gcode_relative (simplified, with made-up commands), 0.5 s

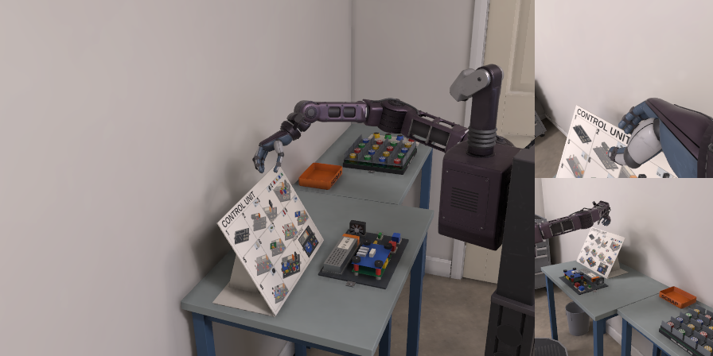R 572 194 336, -29 54 -79, 88 48 1, 30, tips 13 18 104, 18 61 105, 3 61 105, -10 61 102, -24 62 92. Base. Camera -435 1341 992, 60 -68 -41, -76 -64 -5

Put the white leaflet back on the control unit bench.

G91 G1 X-66.9 Y-23.7 Z-4.7 A0.0 B0.0 C0.0 S30.7
